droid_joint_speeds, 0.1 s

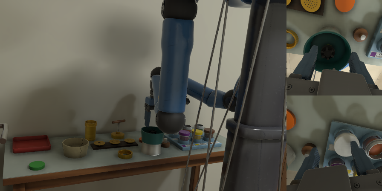R joints -35 21 83 0 -104 -1, 477 57 98, 0 0 -100, 59 -81 0, 66. L joints -6 -12 130 0 -114 20, 350 185 132, 6 -1 -100, 23 -97 3, 66. Torso joints 741. Base. Camera -794 512 488, 96 -22 -19, -21 -97 8

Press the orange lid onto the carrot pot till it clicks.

[-0.33, 0.31, -0.53, -0.02, 0.20, -0.05, 0.30, 0.87, -0.14, 0.12, -0.04, -0.03, -0.89, 0.29, 0.000, 0.000, 0.000, 0.00]
